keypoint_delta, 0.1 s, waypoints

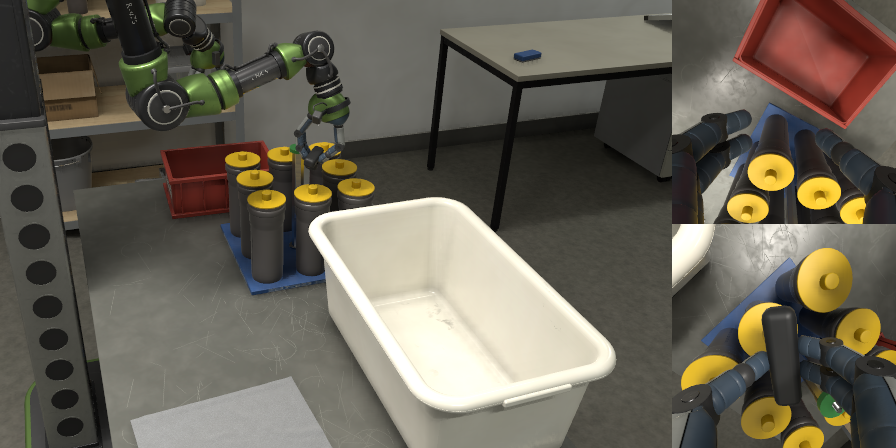R -21 718 1540, -25 97 0, -94 -24 26, 20, tips 0 -19 145, 12 18 146, -12 18 145. L -294 706 1818, 0 100 1, 71 0 70, 53, tips 0 36 145, 12 -35 146, -12 -34 146. Base. Camera 1038, 2 50 86, 100 -4 0

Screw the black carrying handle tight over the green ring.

R502478551509498507532509485t500523490i500480492m500480492 L499500500504500503498499496t500501500i500500500m500500500 B500500500
